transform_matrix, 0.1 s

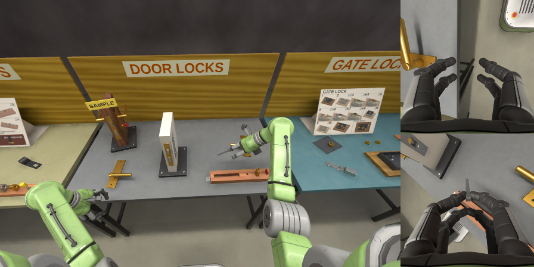R 572 -186 160, 20 53 -82, 57 -75 -34, 0, tips 19 -6 145, 18 10 145, -18 4 145, -18 -4 145. L 393 420 55, 23 -13 -96, -97 -4 -23, 42, tips 18 29 147, 18 -29 147, -18 -29 147, -18 29 147. Base. Head -3 45. Camera 113 -4 763, 71 -3 -71, -5 -100 0
right matrix: 0.796 0.571 0.199 0.572 0.401 -0.745 0.533 -0.186 0.453 -0.344 -0.823 0.160; gripper: 0.000; thumb: 0.019 -0.006 0.145; index: 0.018 0.010 0.145; middle: -0.018 0.004 0.145; ring: -0.018 -0.004 0.145
left matrix: 0.005 -0.973 0.231 0.393 -0.991 -0.036 -0.130 0.420 0.134 -0.229 -0.964 0.055; gripper: 0.042; thumb: 0.018 0.029 0.147; index: 0.018 -0.029 0.147; middle: -0.018 -0.029 0.147; ring: -0.018 0.029 0.147
base: 0.000 0.000 0.000
head: -0.048 0.786

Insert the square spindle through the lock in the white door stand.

right matrix: 0.710 0.671 0.215 0.581 0.423 -0.650 0.631 -0.164 0.563 -0.357 -0.745 0.164; thumb: 0.019 0.031 0.115; index: 0.018 -0.041 0.097; middle: -0.018 -0.044 0.095; ring: -0.018 0.044 0.096
